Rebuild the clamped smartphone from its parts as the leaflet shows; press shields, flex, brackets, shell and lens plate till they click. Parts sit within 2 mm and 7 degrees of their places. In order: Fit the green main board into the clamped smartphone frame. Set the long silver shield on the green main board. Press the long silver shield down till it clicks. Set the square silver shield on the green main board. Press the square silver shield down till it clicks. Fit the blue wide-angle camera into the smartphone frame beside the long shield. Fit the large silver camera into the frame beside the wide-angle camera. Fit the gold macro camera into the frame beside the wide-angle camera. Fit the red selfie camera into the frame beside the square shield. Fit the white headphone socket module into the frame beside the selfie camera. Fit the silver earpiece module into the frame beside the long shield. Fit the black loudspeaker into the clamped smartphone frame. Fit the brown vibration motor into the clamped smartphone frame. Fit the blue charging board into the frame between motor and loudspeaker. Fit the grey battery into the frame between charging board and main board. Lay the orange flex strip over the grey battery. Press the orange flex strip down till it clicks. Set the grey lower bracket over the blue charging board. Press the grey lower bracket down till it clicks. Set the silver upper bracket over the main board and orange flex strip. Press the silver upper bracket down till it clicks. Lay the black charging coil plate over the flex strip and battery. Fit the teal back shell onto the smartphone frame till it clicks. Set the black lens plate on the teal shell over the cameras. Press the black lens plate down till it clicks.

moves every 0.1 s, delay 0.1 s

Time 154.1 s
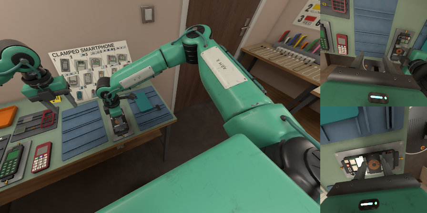C549 R446631338499600499545499411045e533541355 L406592326500600501590500544058e354550250

R516488522500473500537e519496503
R522489532500462500500
R525493536500456500500
R527496537500454500500
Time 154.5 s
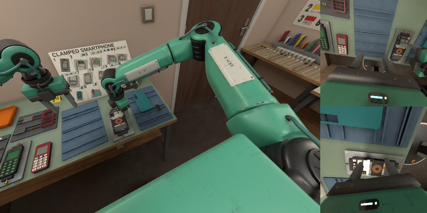C549 R453626349499600499579500439082e545541357 L406592326500600501590500544058e354550250

R527498538500453500500
R527501538500453500500
R526503537500454500500e520509502
R523506532501459500500e515507501
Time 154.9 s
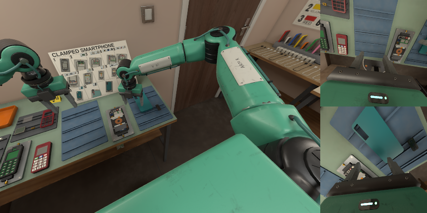C549 R463626364499600499600501498082e554544358 L406592326500600501590500544058e354550250

R519510525501467500500
R511511514500481500500
R503509504
R500505499
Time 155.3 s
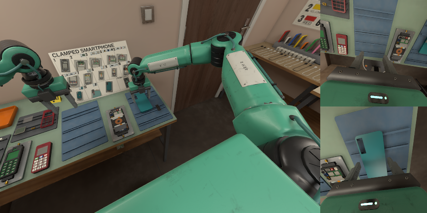C549 R471630376498600499590502544082e560548359 L405593326500600501590500544058e354550249

R500501499
hold
hold
R501502499
R501504499
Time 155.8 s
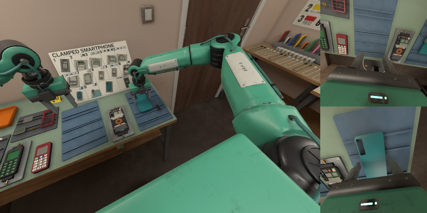C549 R471632376498600499589502545082e560549359 L406593326500600501590500544058e354550250

R500505499
R500504500
hold
R501500499
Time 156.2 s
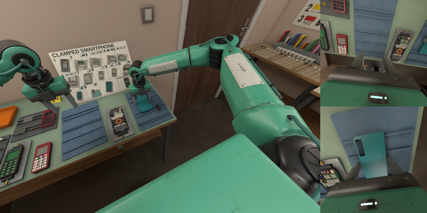C549 R471634376498600499589502545082e560550359 L406593326500600501590500544058e354550249

R501499498500500500488
hold
hold
hold
